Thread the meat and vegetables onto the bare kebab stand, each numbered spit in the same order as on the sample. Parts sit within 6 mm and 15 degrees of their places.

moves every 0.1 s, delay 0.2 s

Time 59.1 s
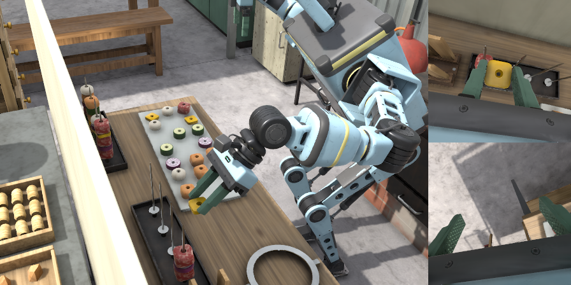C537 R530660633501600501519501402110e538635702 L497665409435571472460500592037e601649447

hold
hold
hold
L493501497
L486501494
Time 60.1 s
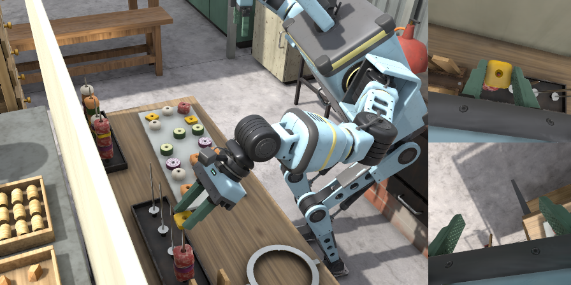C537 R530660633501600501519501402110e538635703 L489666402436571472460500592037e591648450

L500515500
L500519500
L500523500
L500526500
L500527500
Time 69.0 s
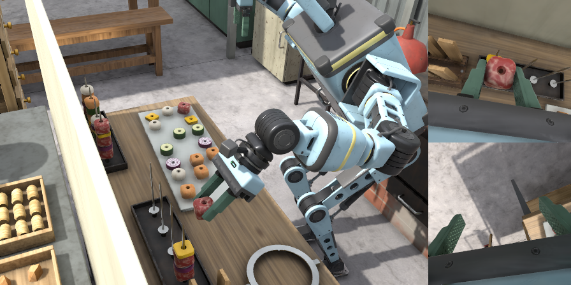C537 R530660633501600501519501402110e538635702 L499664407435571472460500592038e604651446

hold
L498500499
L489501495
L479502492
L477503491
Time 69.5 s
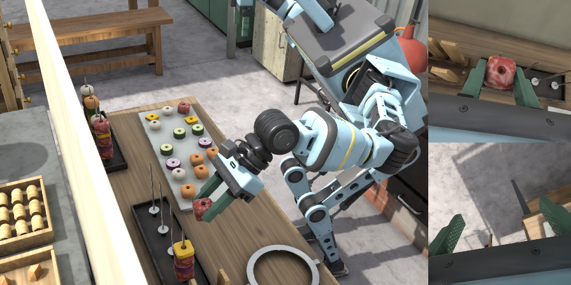C537 R530660633501600501519501402110e538635702 L497664405435571471460500592038e601650447

L480504492
L488506495
L494508498
L498511499
L500516499
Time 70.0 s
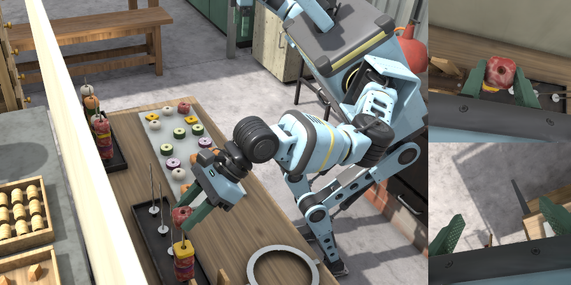C537 R530660633501600501519501402110e538635702 L489667402435571471460500592038e591650450

L501523499
L500529500
L500529500
L500524500
L500515500
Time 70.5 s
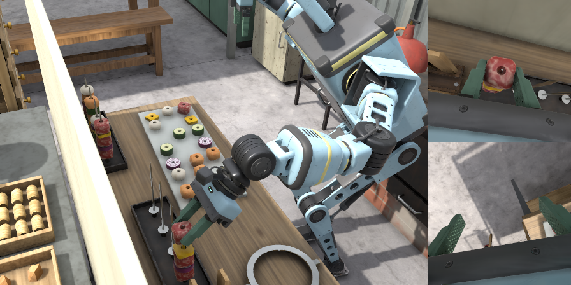C537 R530660633501600501519500402110e538635702 L489679402435571471460500592038e593655449

L500507500501500500513
hold
L500500500500500500500
hold
hold
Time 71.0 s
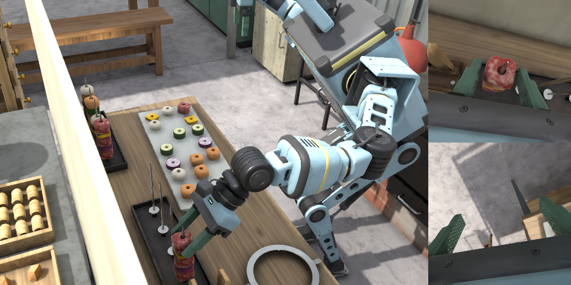C537 R530660633501600501519500402110e538635702 L489683402435571472460500592051e594656448

hold
L506496503
L514490506
L524482513500501500500
L530479522500503500500
L521487537500509500500e532499494
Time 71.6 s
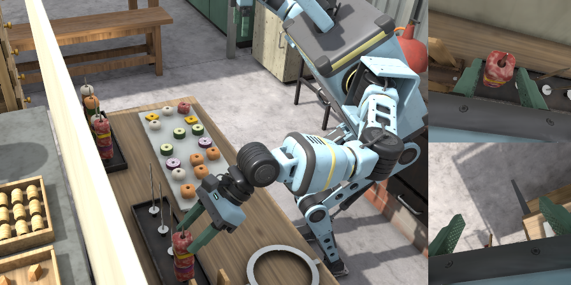C537 R530660633501600501519500402110e538635702 L494679405435571472460500592051e601656446

L506500549500514500500e519501497
L493510556500516499500e508502499
L487515557500517499500e499502500
L484515557500518500500
L484517556501518500500
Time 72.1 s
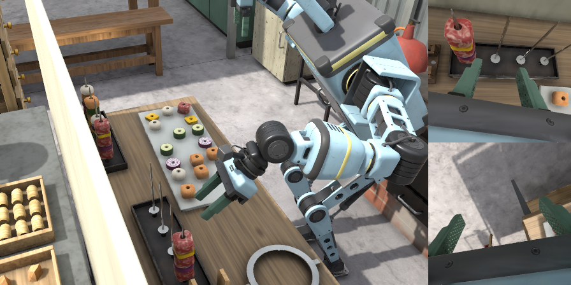C537 R530660633501600501519500402110e538635702 L498678427431571485479501598051e610656444

L484516557501519500500
L484516556500519500500
L484515556500519500500
L485515556500518500500e481500504
L485516555500517500500e478499506
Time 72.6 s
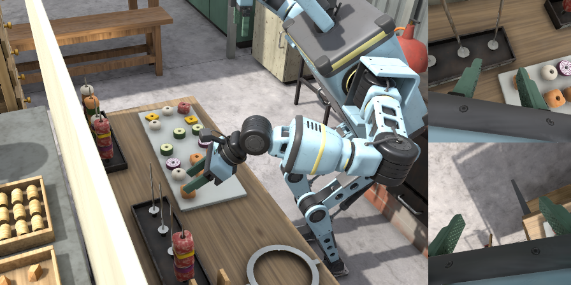C537 R530660633501600501519501402110e538635702 L488688460430571512517500599051e603659446

L486516554500515500500
L487521549501513500500
L489525541501511500500
L493523526500507500500
L497518512
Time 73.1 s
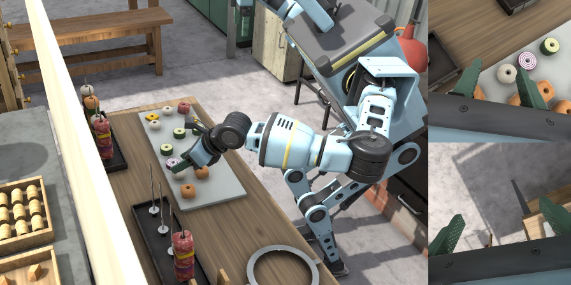C537 R530660633501600501519501402110e538635702 L481698487436571530542500591051e591661449

L499510503
L500504501
hold
hold
L500500499
L500502499
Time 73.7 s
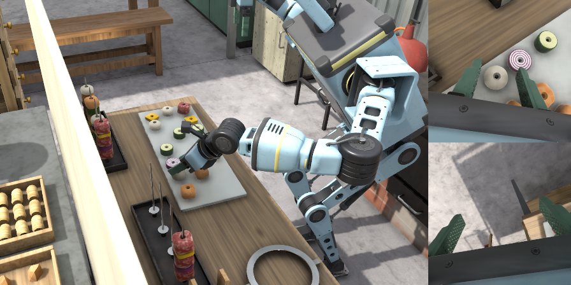C537 R530660633501600501519500402110e538635702 L481703490437571531544500590051e589662450

L500504499
L500505500
L501505500
L501506500
L500506500
L500506500
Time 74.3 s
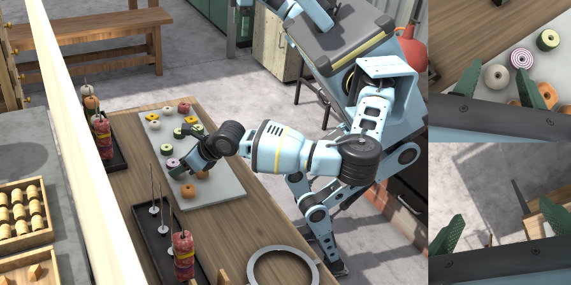C537 R530660633501600501519500402110e538635702 L481705490437571531544500590051e589663450

L500506500
L500506500
L500506500
L500505500
L500503500
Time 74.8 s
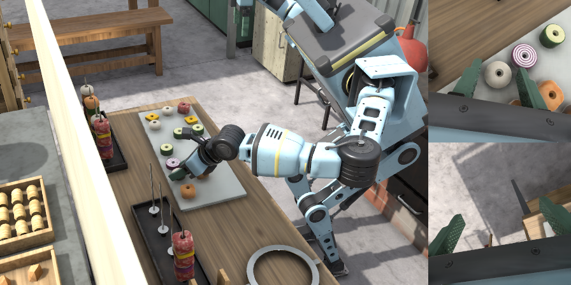C537 R530660633501600501519500402110e538635702 L481709490437571531544500590051e589665450

hold
L500501500500500500497
L500500500500500500496
L500500500
L500500500500500500497
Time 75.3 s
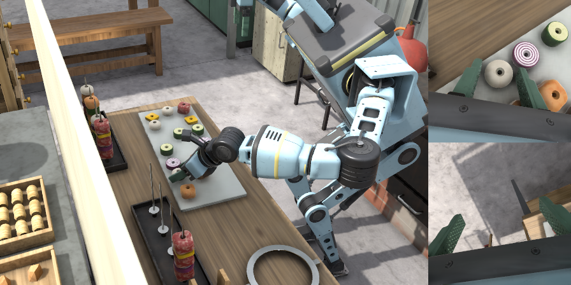C537 R530660633501600501519500402110e538635702 L481710490437571531544500590047e589665450

L500500500
L500500500500500500497
hold
L500500500500500500497
hold
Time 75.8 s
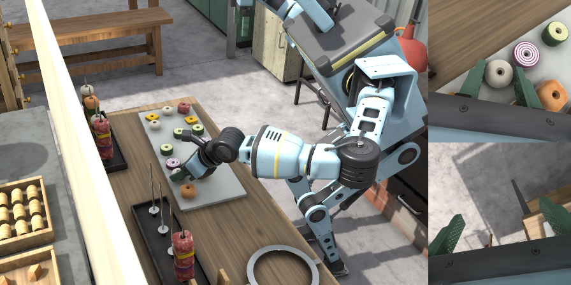C537 R530660633501600501519501402110e538635702 L481710490437571531544500590041e589665450

hold
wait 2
L500492500
L500482499e502491499
L502467495500497500500e505485498
L506457488500494500500e511484496
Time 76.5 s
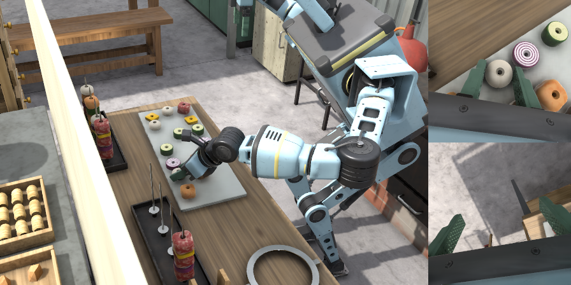C537 R530660633501600501519501402110e538635702 L481708490437571531544500590039e589663450

L513457474500488500500e520486493
L518466461500483500500e528490491
L520472456501481500500e529492491
L520476456500481500500
L518479457500481500500
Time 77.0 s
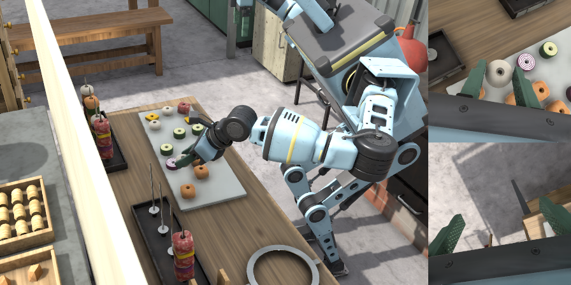C537 R530660633501600501519500402110e538635702 L487688477431571518525500597039e600657446

L514479456500480500500
L507480455500480500500
L501479453500480500500
L497479450500481499500
L495479448500481500500e489491503
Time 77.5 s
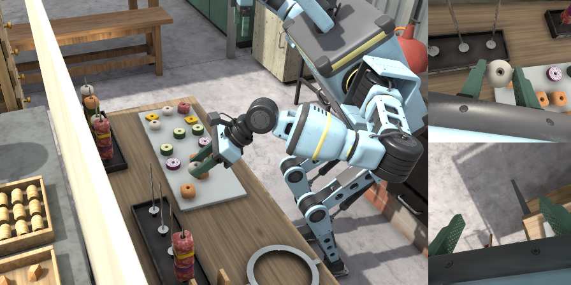C537 R530660633501600501519500402110e538635702 L494676453429570492489500599039e606655445

L494479448500483500500e487487505
L495480451499487500500e487488505
L497485464499493500500e489493504
L497489478e491498502
L499496489e496499501
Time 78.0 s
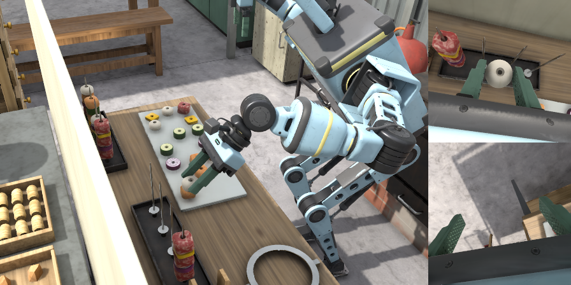C537 R530660633501600501519500402110e538636702 L491666426435571472461500592039e600650447

Le498499500
L500500500
hold
L498500499
L490501496
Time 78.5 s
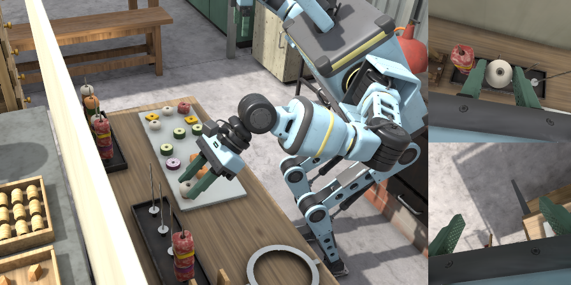C537 R530660633501600501519500402110e538635702 L491664422435571472460500592039e599650447

L482501493
L479502492
L482502493
L489505495
L495508498
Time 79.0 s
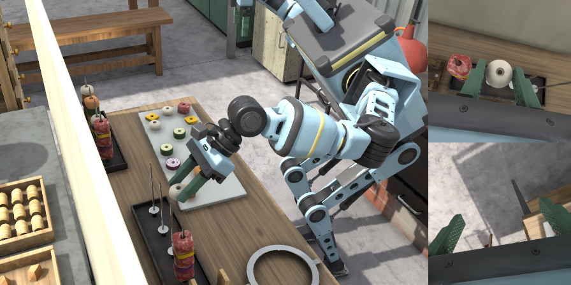C537 R530660633501600501519501402110e538635702 L484664419435571472460500592039e590649451

L498512499
L499516500
L500525500
L500534500
L500543500
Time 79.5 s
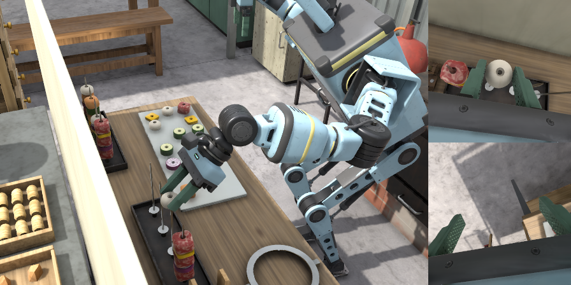C537 R530660633501600501519500402110e538635702 L481671418435571472460500592039e590652450

L500546500e506511496
L500548500e503512497
L500546500
L500539500
L500528500
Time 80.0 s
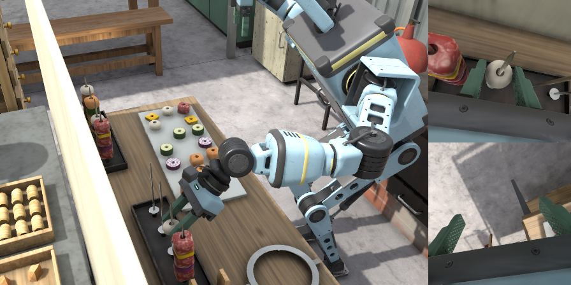C537 R530660633501600501519500402110e538636702 L481694418435571472460500592039e593660448

L500517500
L500507500500500500513
L500502500
hold
hold
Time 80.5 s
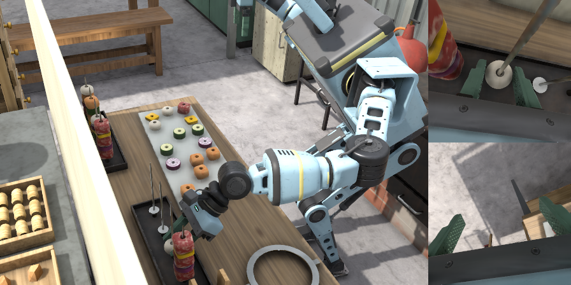C537 R530660633501600501519500402110e538635702 L481705418435571472460500592049e593662448

hold
hold
Re501496501 L505496502e505494499
L512492505
L522485510
L528481517
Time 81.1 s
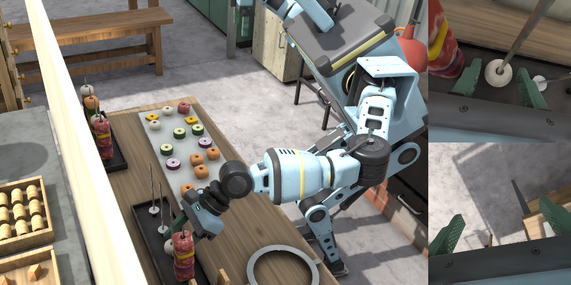C537 R530659633501600501519500402110e538634703 L483703419435570472460500592052e595660448

L522476528
L513479540
L500484548
L490488551
L485490552e476492506
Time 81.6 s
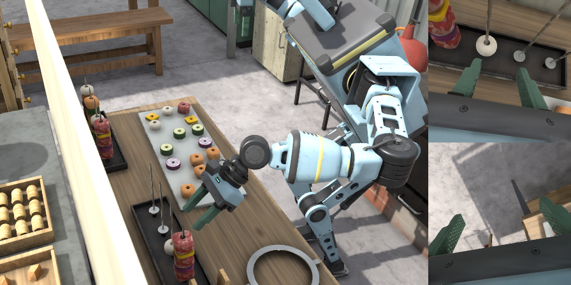C537 R530660633501600501519500402110e538635703 L492693436435570472460500592052e605659445

L485491552e475490507
L485491551
L486493552
L485495552
L485501552e466493516
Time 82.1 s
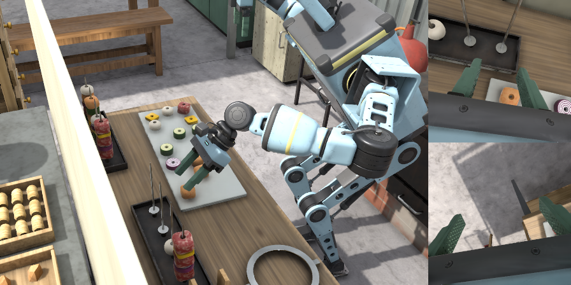C537 R530660633501600501519501402110e538635703 L485688464435570472460500592052e591655449

L485505551
L486508551
L486510551
L486511551
L486511551e466499528
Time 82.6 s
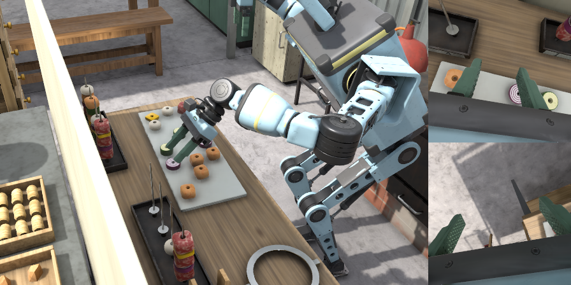C537 R530660633501600501519501402110e538635703 L477691491435570472460500592052e573654459

L486512549
L488517542
L491524534
L494522520
L498517508
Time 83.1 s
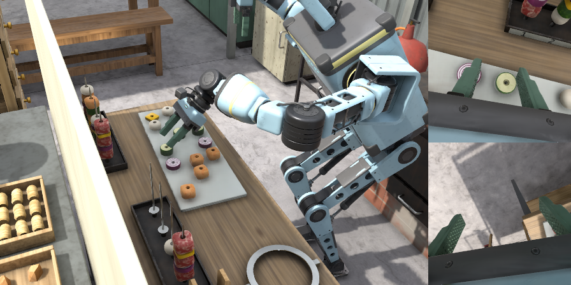C537 R530660633501600501519501402110e538634703 L470699515435570471460500592052e557657474

L500509501
hold
hold
hold
L499502500
L499504499
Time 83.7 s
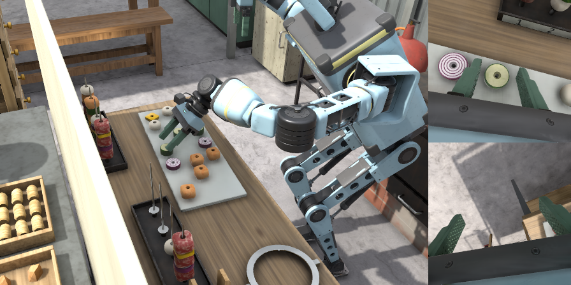C537 R530660633501600501519500402110e538634703 L470704517435570472460500592052e556659475

L500505499500499499500
L500505500
L500506501
L500506500
L500506499500500500497
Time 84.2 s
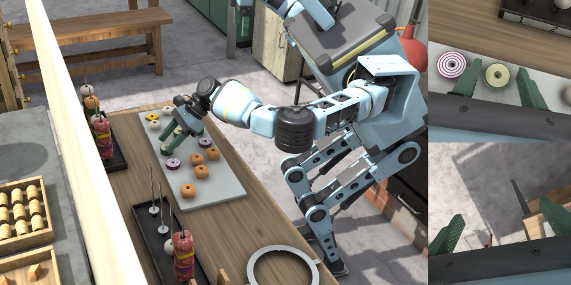C537 R530660633501600501519500402110e538634703 L470707517436571471459500591052e556660476

L500506499500500500496
L500506500e500500500
L500504500500500500497e499499501
Le500499500
L500501500501500500497
